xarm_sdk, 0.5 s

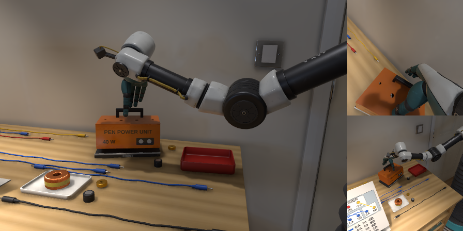R 576 -560 963, 13 -5 -99, 10 -99 6, 96, tips 15 -11 123, 21 105 124, 4 106 126, -13 106 122, -28 104 102. Base. Camera 454 262 1138, -4 -97 -23, -100 3 3
arm.set_servo_cartesian([575.6, -559.8, 962.7, 176.4, -7.4, 6.2])
arm.set_gripper_position(850)
arm.move_thumb(15.1, -11.5, 123.0)
arm.move_index(21.1, 105.3, 124.4)
arm.move_middle(4.4, 105.7, 125.7)
arm.move_ring(-12.5, 106.5, 121.9)
arm.move_little(-27.6, 103.9, 101.9)
base.move(0.0, 0.0, 0.0)

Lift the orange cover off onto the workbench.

arm.set_servo_cartesian([571.3, -578.8, 990.9, 180.2, 0.0, 5.1])
arm.move_thumb(14.9, -11.5, 123.0)
arm.move_index(21.1, 105.5, 124.4)
arm.move_middle(4.3, 105.9, 125.7)
arm.move_ring(-12.6, 106.7, 121.8)
base.move(0.0, -0.1, 0.0)
